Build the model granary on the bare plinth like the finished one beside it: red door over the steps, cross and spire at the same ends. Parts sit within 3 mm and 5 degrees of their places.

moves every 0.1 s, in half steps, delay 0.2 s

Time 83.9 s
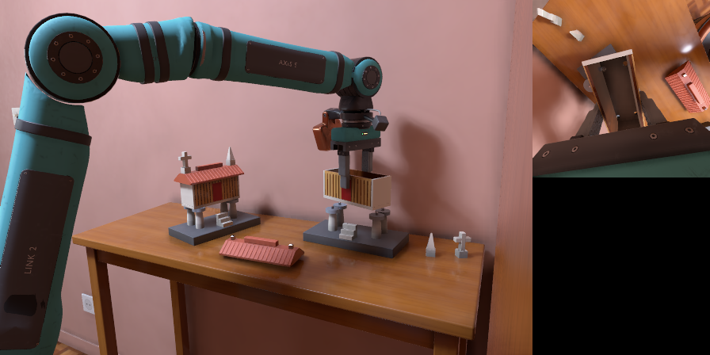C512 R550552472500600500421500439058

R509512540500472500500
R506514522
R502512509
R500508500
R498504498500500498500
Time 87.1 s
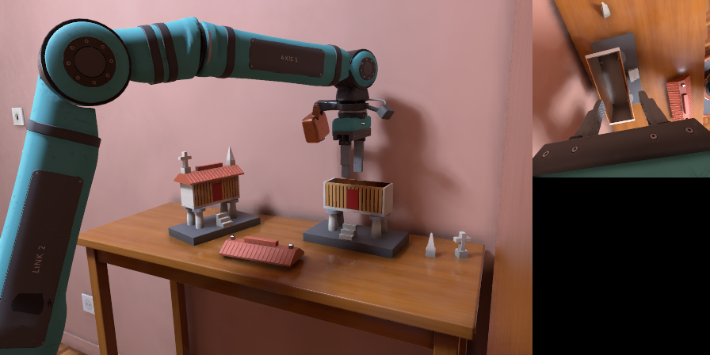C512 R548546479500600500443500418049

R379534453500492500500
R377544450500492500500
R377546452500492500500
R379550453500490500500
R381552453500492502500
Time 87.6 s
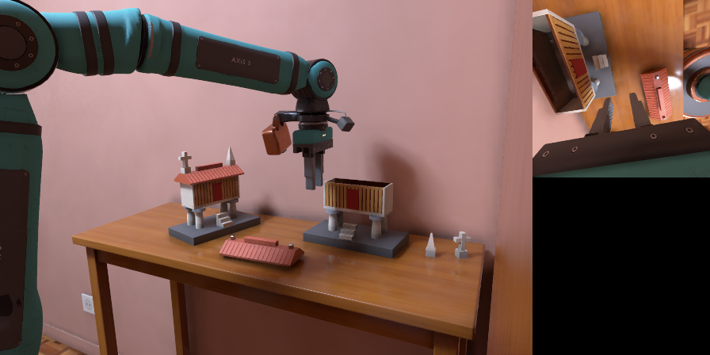C512 R523553469500600500448500414030

R389558454502492502500
R398562460502494502500
R422560471500494500500
R449550480
R476536489
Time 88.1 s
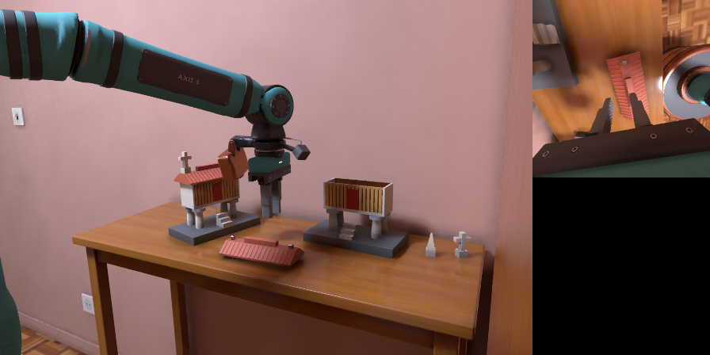C512 R500566460500600500453500412030

R489524494
R496512497
R498506500
hold
hold
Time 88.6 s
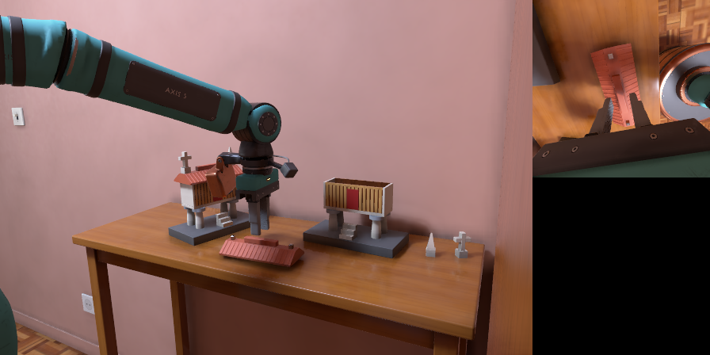C512 R495573458500600500454500411030

hold
R498506500
R500516500
R500524500
R500524500
R498518498
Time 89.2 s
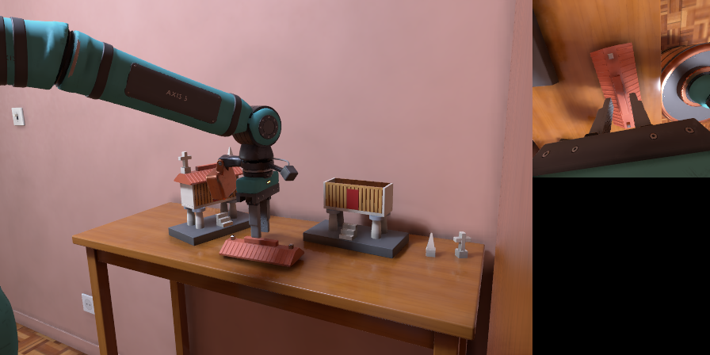C512 R495575459500600500454500411030

R498512498
R498506498
hold
R498500500
R498498500500500500470
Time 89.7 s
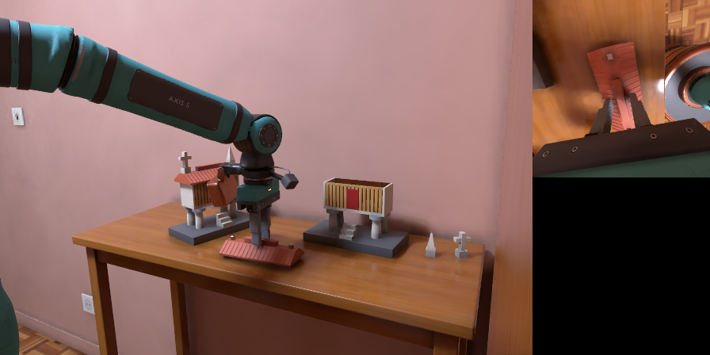C512 R495578459500600500454500411030

hold
hold
hold
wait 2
R498482498
R502464498
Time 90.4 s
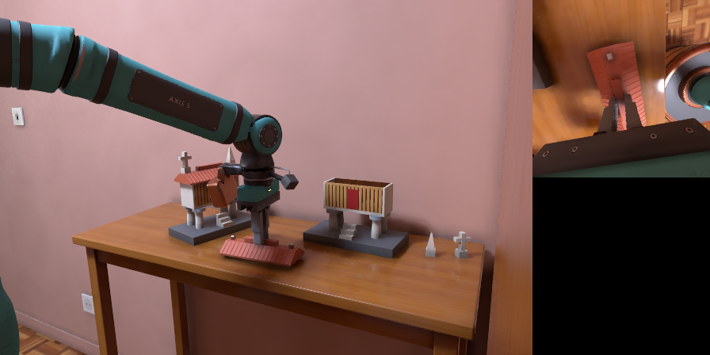C512 R495579459500600500454500411013

R518432499502502500500
R535408498502504500500
R553394500500506500500
R563392502500506500500
R574402508498506500500
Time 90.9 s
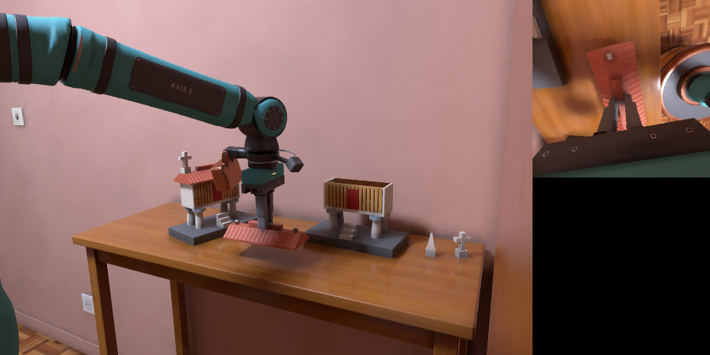C512 R499567459500600501453500412013

R581412515500506500500
R591426525500508500500
R599434537500508498500
R606446544500508498500
R608454551500506498500
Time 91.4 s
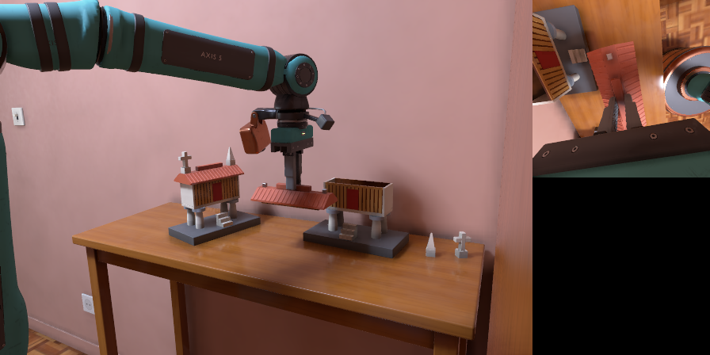C512 R516548462499600500449500414013

R610462553500506500500
R609466557500508500500
R606474555
R596482551500506498500
R574494538
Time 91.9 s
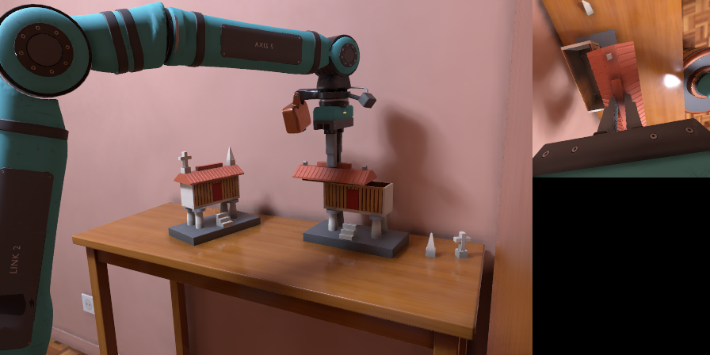C512 R540540474499600500444500417013

R548504525
R522508510
R508510501
R500506498
R498504498
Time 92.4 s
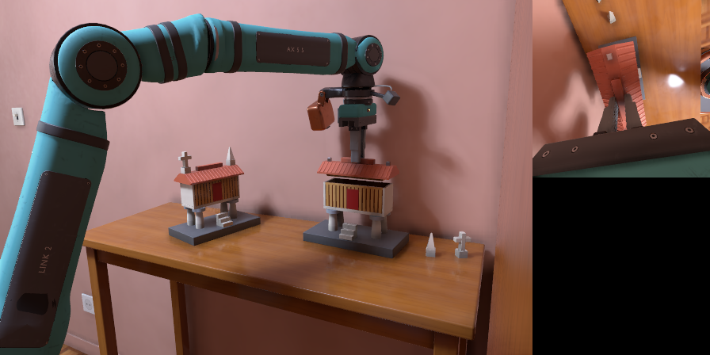C512 R553540481500600500443500418013

hold
hold
hold
R496502499
R496508499
R498514500
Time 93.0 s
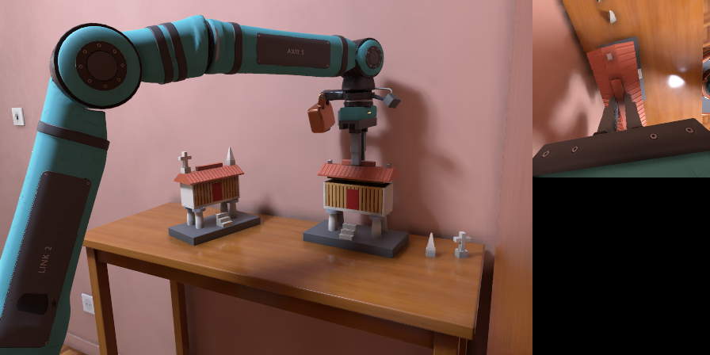C512 R553541481500600500443500418013

R498518498
R498514498
R498510498
hold
hold
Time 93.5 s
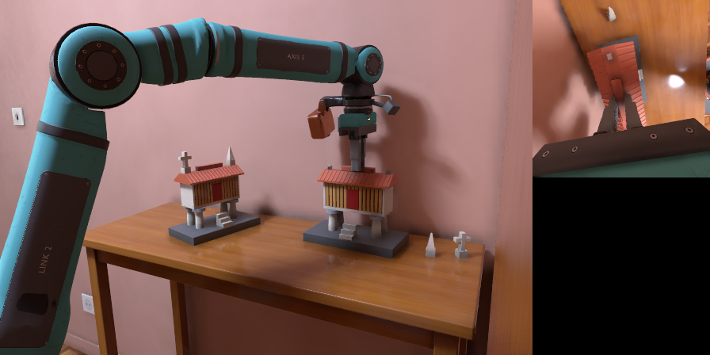C512 R553545481500600500443500418013

hold
R498498498500500500510
hold
hold
hold
hold
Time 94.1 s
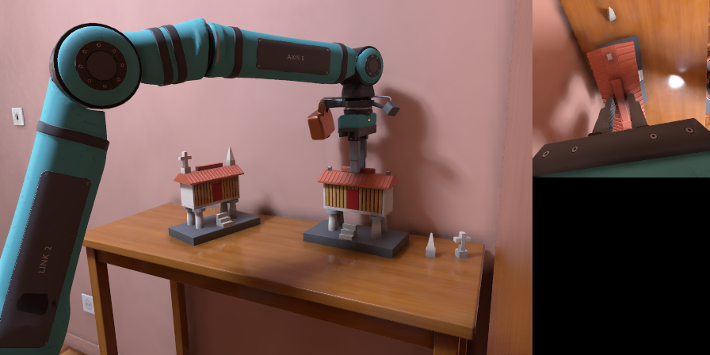C512 R553545481500600500443500418023

hold
R498482498
R498462498
R500434492502510502500
R501416486502522502511
R504424470504532503500
R509448455504538503500
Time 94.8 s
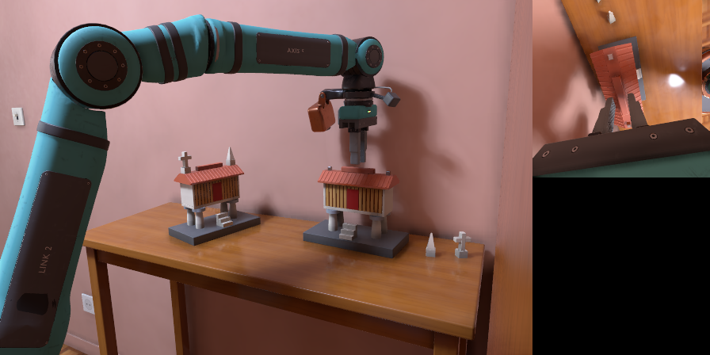C512 R553539480500600500440500420024

R516486436506544503500
R524516425505552505500
R539540422507560505500
R557550425507564505500
R580552434507568503500
